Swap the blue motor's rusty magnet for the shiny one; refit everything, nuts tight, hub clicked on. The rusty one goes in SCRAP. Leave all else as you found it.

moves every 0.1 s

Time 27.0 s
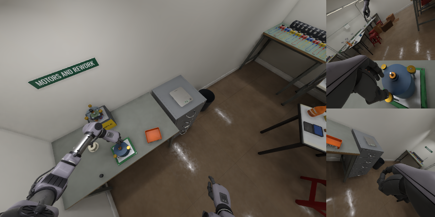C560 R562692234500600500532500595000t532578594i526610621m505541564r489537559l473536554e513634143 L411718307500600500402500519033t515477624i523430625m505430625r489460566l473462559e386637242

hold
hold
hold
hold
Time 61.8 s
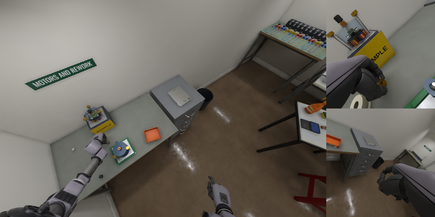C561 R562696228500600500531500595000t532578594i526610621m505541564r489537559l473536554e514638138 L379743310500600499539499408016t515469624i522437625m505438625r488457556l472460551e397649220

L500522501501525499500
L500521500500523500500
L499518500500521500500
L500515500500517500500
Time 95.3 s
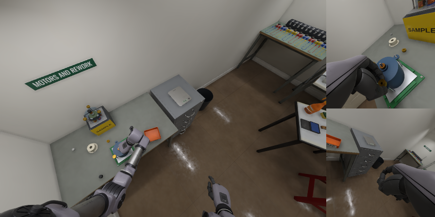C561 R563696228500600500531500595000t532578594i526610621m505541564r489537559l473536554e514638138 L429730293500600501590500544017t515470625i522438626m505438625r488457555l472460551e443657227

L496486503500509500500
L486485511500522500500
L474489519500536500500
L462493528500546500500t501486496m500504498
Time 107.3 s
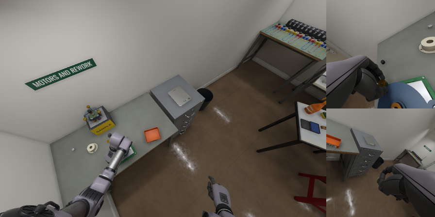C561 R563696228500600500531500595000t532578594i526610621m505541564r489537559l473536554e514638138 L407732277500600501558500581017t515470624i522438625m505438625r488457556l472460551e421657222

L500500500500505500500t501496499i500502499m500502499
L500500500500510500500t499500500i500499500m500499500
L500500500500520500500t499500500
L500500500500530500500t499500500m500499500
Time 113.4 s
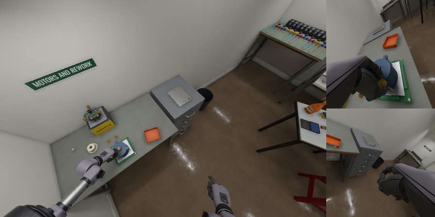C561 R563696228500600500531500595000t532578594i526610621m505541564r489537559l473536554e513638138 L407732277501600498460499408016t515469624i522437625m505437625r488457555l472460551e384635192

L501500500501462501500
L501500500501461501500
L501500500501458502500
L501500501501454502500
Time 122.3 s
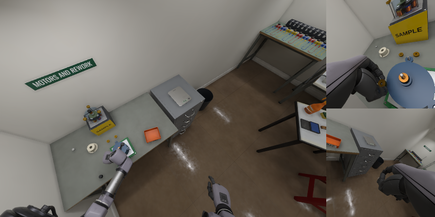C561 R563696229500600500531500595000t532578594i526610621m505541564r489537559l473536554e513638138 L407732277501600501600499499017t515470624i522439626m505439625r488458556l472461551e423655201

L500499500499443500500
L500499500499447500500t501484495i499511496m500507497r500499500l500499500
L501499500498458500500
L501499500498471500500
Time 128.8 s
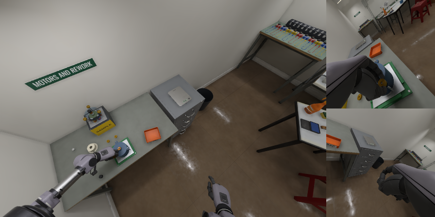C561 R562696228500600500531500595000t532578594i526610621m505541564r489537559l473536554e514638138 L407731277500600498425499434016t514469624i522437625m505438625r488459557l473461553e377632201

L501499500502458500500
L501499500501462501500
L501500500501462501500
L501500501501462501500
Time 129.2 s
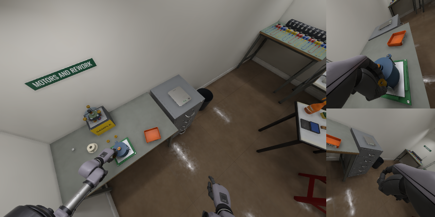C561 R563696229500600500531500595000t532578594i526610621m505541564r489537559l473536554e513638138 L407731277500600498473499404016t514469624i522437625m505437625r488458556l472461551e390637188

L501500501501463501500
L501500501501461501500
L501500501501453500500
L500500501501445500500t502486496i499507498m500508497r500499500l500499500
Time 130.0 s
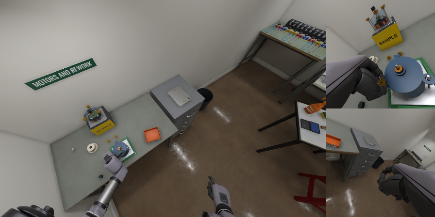C561 R563696228500600500531500595000t532578594i526610621m505541564r489537559l473536554e513638138 L408731277501600501591500458016t515469624i522437625m505438625r488457556l472460551e418651192

L499500501499441500500
L500499501498444500500
L500499501498455501500
L499499501499468501500
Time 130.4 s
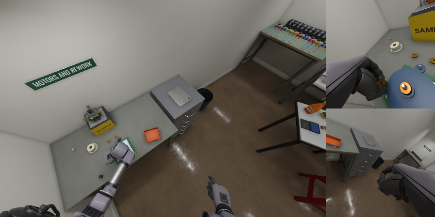C561 R563696229500600500531500595000t532578594i526610621m505541564r489537559l473536554e513638138 L407731277500600501595500531016t515469624i522437625m505438625r488457556l472460551e424656208

L499499500499484500500
L499498500499494499500
L500497500
L500496500t501487496i500506498m500507497
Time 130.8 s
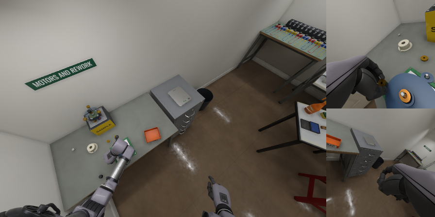C561 R563696228500600500531500595000t532578594i526610621m505541564r489537559l473536554e513638138 L407730277500600500589500545016t515469624i522437625m505438625r488457556l472460551e424657212

Lt501489497i500505499m500506498
hold
hold
L499493499500502500500
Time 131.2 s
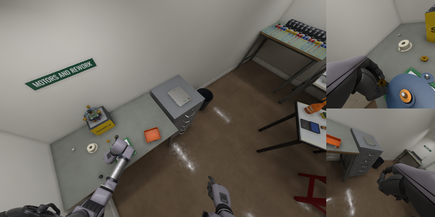C561 R563696228500600500531500595000t532578594i526610621m505541564r489537559l473536554e514638138 L407730277500600500589500545017t515469624i522437625m505438625r488457556l472460551e424657211

L498486496500504500500
L491485484500508500500
L483489471500513500500
L476499459500518500500t501488497i500506498
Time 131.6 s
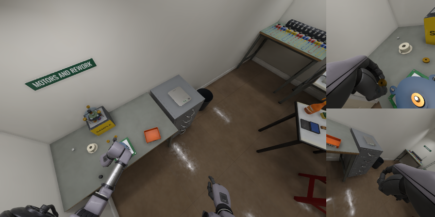C561 R563696229500600500531500595000t532578594i526610621m505541564r489537559l473536554e514638138 L404724271500600500594500535017t515469624i522436625m505438625r488457556l472460551e419654202

L474511456500520500500t500489497
L480529465500522500500
L486545476500523500500t501487496m500507497
L494552488500520500500t502485496i500506498m500508497
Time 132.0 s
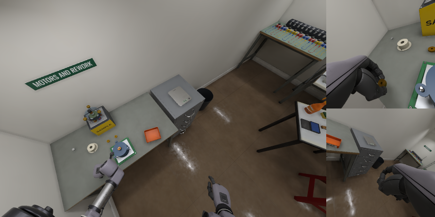C561 R563696228500600500531500595000t532578594i526610621m505541564r489537559l473536554e514638138 L395735257500600500600500505017t514469624i522437625m505438625r488457556l472460551e413648187

L498548496500516500500t502483495i500507498m500509497
L501537500501511500500
L501526501501507500500t502484495m500509496
L500518500500504500500
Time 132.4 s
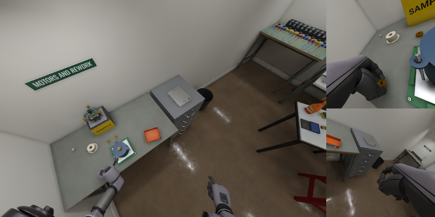C561 R563696228500600500531500595000t532578594i526610621m505541564r489537559l473536554e513638138 L395751256500600500599500487016t514469624i522437625m505437626r488457556l472460551e416650190

L500512500
L500506500t502487496i500506498m500508497
Lt502489497i500505498m500506497
Li500506498m500507497
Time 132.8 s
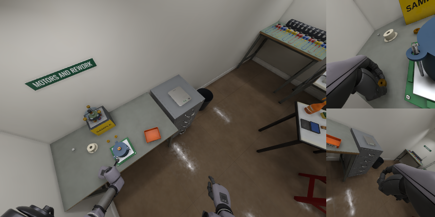C561 R562696228500600500531500595000t532578594i526610621m505541564r489537559l473536554e514638138 L395754256500600500599500485017t514469624i522437625m505437625r488457556l472460551e417651192

Lt502487496m500508497
Lt501489497i500505499m500506498
Lt500496499i500502499m500502499
Lt500501500i500499500m500500499
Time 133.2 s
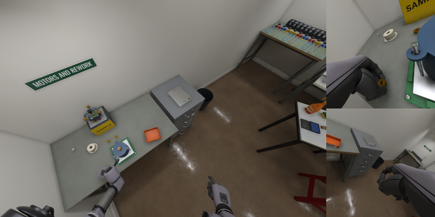C561 R562696229500600500531500595000t532578594i526610621m505541564r489537559l473536554e514638138 L395754256500600500599500485017t514469624i522436625m505437625r488457556l472460551e417651192

Lm500499500
Lt500501500
Lt500502500i500499500m500499500
Lt500504500i500497500m500497500
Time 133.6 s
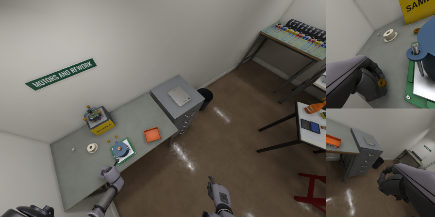C561 R562696229500600500531500595000t532578594i526610621m505541564r489537559l473536554e514638138 L395754256500600500599500485020t514470624i522434625m505435625r488457556l472460551e417651192

Lt501510500i501492500m500492500r500501503l500501502
Lt501515500i501487500m500488500r500501505l500501504
Lt502518500i502483500m500485499r500501505l500501504
Lt501519499i502482499m500483499r500501505l500501504
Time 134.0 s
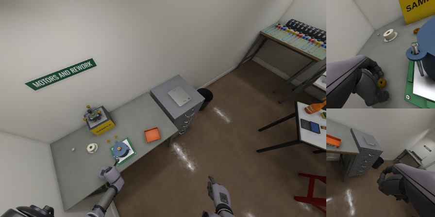C561 R563696229500600500531500595000t532578594i526610621m505541564r489537559l473536554e514638138 L395754256500600500599500485046t515484624i523422625m505423625r488458560l473461555e417651192

Lt501518499i502482499m500485499r500501505l500501504
Lt501517499i501485499m500492501r500501504l500501503
Lt500508500i501494500m500495501l500501502
Lt499503501i500497501m500493501
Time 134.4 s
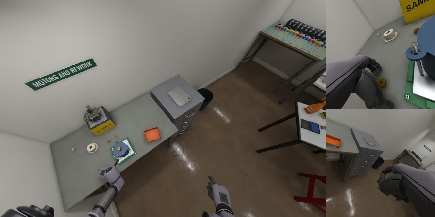C561 R563696228500600500531500595000t532578594i526610621m505541564r489537559l473536554e513638138 L395754256500600500599500486083t516504623i525402624m505410625r489460565l473462559e417651192

Lt499502501i500496501m500488500
Lt499505500i501493500m500484500
Lt500508499m500482499
Lt500506499m500486499
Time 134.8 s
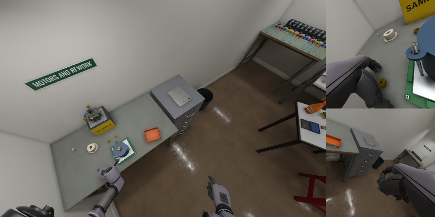C561 R563696228500600500531500595000t532578594i526610621m505541564r489537559l473536554e513638138 L395754256500600500599500486096t515509623i526395624m505392625r489460566l473462559e417651192

Li500499500m500496500
Lm500505501
Lm500507501
hold
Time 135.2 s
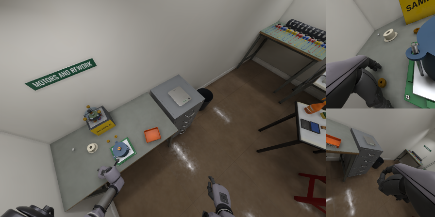C561 R563696229500600500531500595000t532578594i526610621m505541564r489537559l473536554e514638138 L395754256500600500599500486096t515512623i526394624m505392625r489460566l473462559e417651192

Lm500503500
Lm500503500
hold
hold
hold
hold
Lm500501501
hold
hold
hold
hold
hold
Lm500500501
Lm500499500
hold
Lm500500499
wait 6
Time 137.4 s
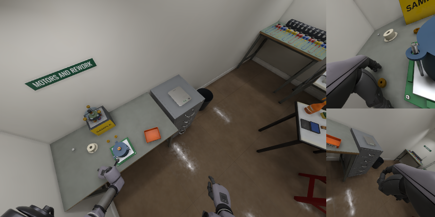C561 R563696228500600500531500595000t532578594i526610621m505541564r489537559l473536554e514638138 L395754256500600500599500486096t515512623i526394624m505394625r489460566l473462559e417651192

Lm500500501
hold
hold
hold
Lm500499500
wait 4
L500499500
L500492500
L500484500500502500500
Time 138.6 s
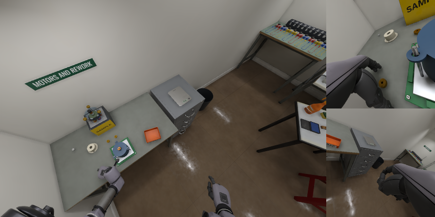C561 R563696229500600500531500595000t532578594i526610621m505541564r489537559l473536554e513638138 L395752256500600500599500486096t515512623i526394624m505393626r489460566l473462559e417651192

L500474500500511500500
L500465500500521500500
L501454502500532500500
L504446508500540499500
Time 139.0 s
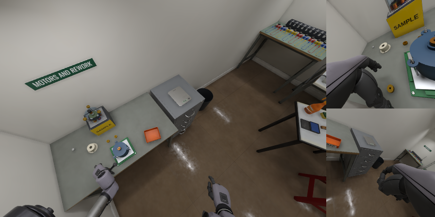C561 R563696228500600500531500595000t532578594i526610621m505541564r489537559l473536554e514638138 L395736256500600499588500453096t515512623i526394624m505393626r489460566l473462559e410644180

L513450522500545499500
L522460536501547499500
L531475549501544500500
L533489552501538500500
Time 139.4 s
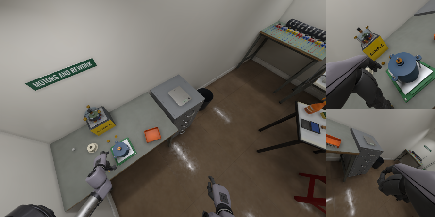C561 R562696228500600500531500595000t532578594i526610621m505541564r489537559l473536554e514638138 L405722272500600500544500410096t515512623i526394624m505393626r489460566l473462559e399637177

L532497549501530499500
L526499541500524500500
L519500529500517500500
L513500520500512500500
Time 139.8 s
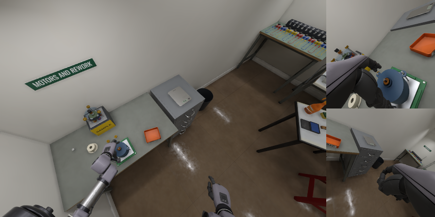C561 R563696229500600500531500595000t532578594i526610621m505541564r489537559l473536554e513638138 L415722287500600500514500401096t515512623i526394624m505393626r489460566l473462559e402644188

L506501509
hold
hold
hold
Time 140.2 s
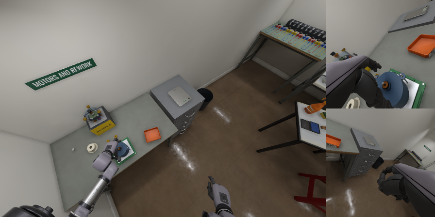C561 R563696228500600500531500595000t532578594i526610621m505541564r489537559l473536554e513638138 L416722289500600500511500401096t515512623i526394624m505393626r489460566l473462559e403646190

Lt502498501i501490496m500488498
Li501488494m500481494
Li501488494m500482494
Li501489494m500488496
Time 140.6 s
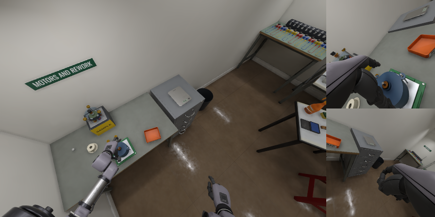C561 R563696228500600500531500595000t532578594i526610621m505541564r489537559l473536554e513638138 L416722289500600500511500401096t517510624i527384620m505374620r489460566l473462559e403646190

Li501490494
Li501490493
Li501491494
hold
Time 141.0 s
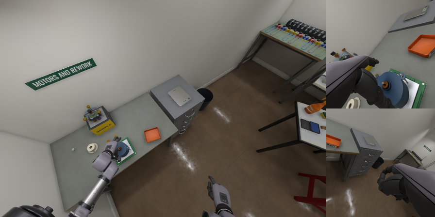C561 R563696228500600500531500595000t532578594i526610621m505541564r489537559l473536554e513638138 L416722289500600500511500401096t517510624i528373613m505370619r489460566l473462559e403646190

hold
L499506500i500497498
L499513499i500497498
L500523499
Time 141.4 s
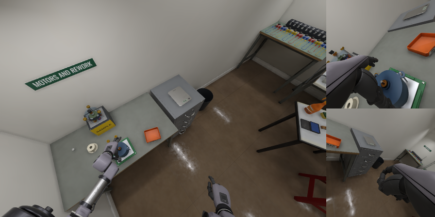C561 R562696228500600500531500595000t532578594i526610621m505541564r489537559l473536554e514638138 L416725288500600500511500401096t517510624i529369610m505370619r489460566l473462559e404646190

L500528500
L500525500
L500520500
L500515500i500498499
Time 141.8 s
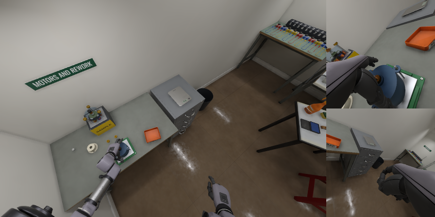C561 R563696228500600500531500595000t532578594i526610621m505541564r489537559l473536554e513638138 L416735288500600500511500401096t517510624i529369610m505370619r489460566l473462559e408649193

L500512500
Li500500499
L500502499i500501501
L500500500i500501501
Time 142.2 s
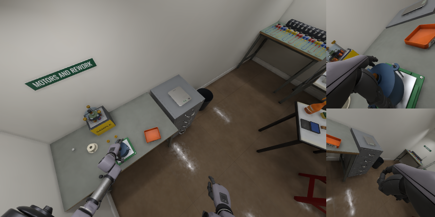C561 R563696228500600500531500595000t532578594i526610621m505541564r489537559l473536554e513638138 L416738288500600500511500401096t517510624i529369609m505370619r489460566l473462559e409650194

hold
Lt499497500i499506504m500506502
Lt497494501i500503502m500509504
Lt497480503i499508505m500509504
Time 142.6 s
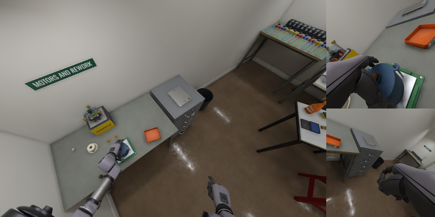C561 R563696228500600500531500595000t532578594i526610621m505541564r489537559l473536554e513638138 L416738288500600500511500401096t515505625i528373613m505377622r489460566l473462559e409650194

Lt499478502i499508504m500509503
Lt501480501i499508504m500509503
Lt501478500i499508504m500509503
Lt500478499i499508504
Lt499478499
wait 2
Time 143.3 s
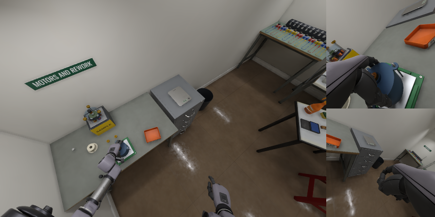C561 R563696228500600500531500595000t532578594i526610621m505541564r489537559l473536554e513638138 L416738288500600500511500401096t513495626i527381617m505379623r489460566l473462559e409650194

L500500501
L500500500
hold
L499498500
L499494500
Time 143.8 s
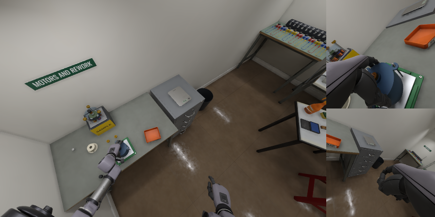C561 R563696228500600500531500595000t532578594i526610621m505541564r489537559l473536554e513638138 L416737288500600500511500401096t513495626i527381617m505378623r489460566l473462559e409649194

L500490500
L500487501
L500484501
L499479501
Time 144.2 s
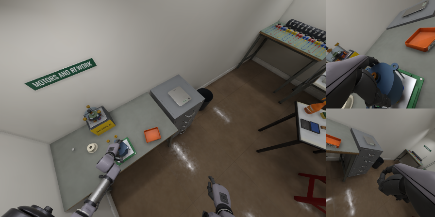C561 R563696228500600500531500595000t532578594i526610621m505541564r489537559l473536554e513638138 L416733288500600500511500401096t512495626i527381617m505378623r489460566l473462559e407648192

L499474500
L500468501
L500466500
L500464501
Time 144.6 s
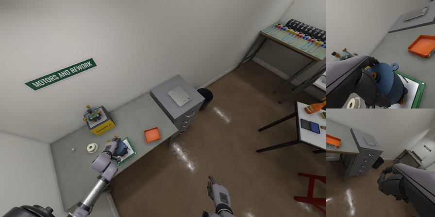C561 R563696229500600500531500595000t532578594i526610621m505541564r489537559l473536554e514638138 L416719288500600500511500401096t512495625i527381617m505378623r489460566l473462559e402645189

L500467500
L500473501
L500481500
L500490500
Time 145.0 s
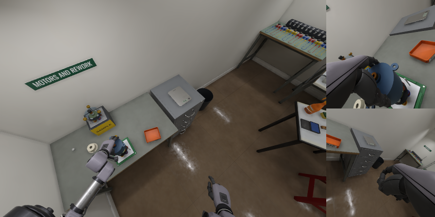C561 R563696228500600500531500595000t532578594i526610621m505541564r489537559l473536554e514638138 L416710288500600500511500401096t512495625i527381617m505378623r489460566l473462559e397642187

hold
hold
hold
L495495498500497500500
L488490496500494500500
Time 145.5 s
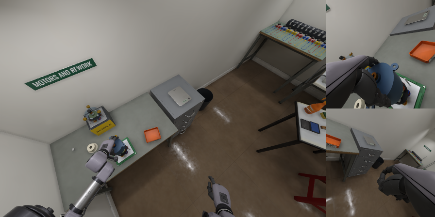C561 R563696228500600500531500595000t532578594i526610621m505541564r489537559l473536554e513638138 L415708287500600500512500401096t512495625i527381617m505378623r489460566l473462559e396641187

L474489490500489500500
L462492485501486500500
L451496480501483500500
L445499477500481500500
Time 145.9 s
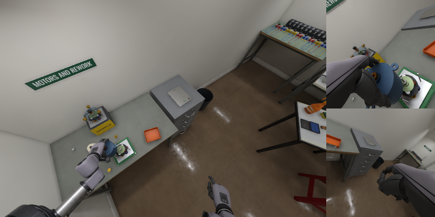C561 R563696228500600500531500595000t532578594i526610621m505541564r489537559l473536554e514638138 L401705282500600500531500405096t512495625i527381617m505378623r489460566l473462559e380629187

L444506477500479500500
L448516479500477500500
L459533483500476501500
L473546489500476501500
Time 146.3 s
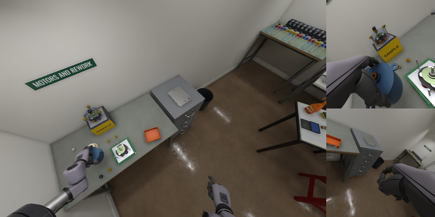C561 R562696228499600500531500595000t532578594i526610621m505541564r489537559l473536554e514638138 L379712273500600500559500419096t511495625i527381617m505378623r489460566l473462559e371619189

L488551494500479500500
L497545498500484500500
L501534500500489500500
L502521500500493501500
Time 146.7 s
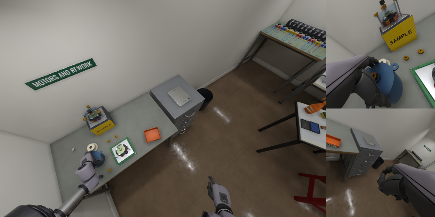C561 R563696228500600500531500595000t532578594i526610621m505541564r489537559l473536554e513638138 L376731272501600500576499436096t511495625i527381617m505378623r489460566l473462559e386636189

L500509500
hold
hold
hold
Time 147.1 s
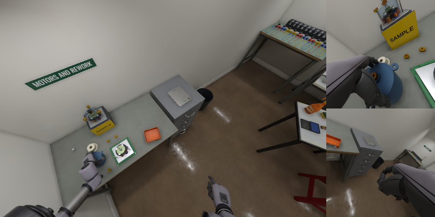C561 R563696228500600500531500595000t532578594i526610621m505541564r489537559l473536554e513638138 L376733272500600500578500438096t511495625i527381617m505378623r489460566l473462559e389638190

L500506499501500499500
L499512499502500499500
L499514499
L500512501
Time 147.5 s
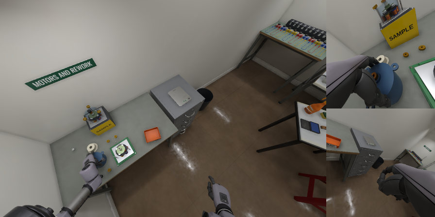C561 R563696228500600500531500595000t532578594i526610621m505541564r489537559l473536554e513638138 L376738271501600501578500438096t511495625i527381617m505378623r489460566l473462559e391639191

L500510501500500500500
L500507500
hold
L500501500
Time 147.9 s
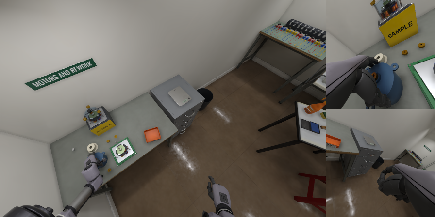C561 R563696228500600500531500595000t532578594i526610621m505541564r489537559l473536554e513638138 L376741271501600501578500438096t511495625i527381617m505378623r489460566l473462559e393641192

hold
hold
Lt507507500i500496497m500494497
Lt509502501m500491496
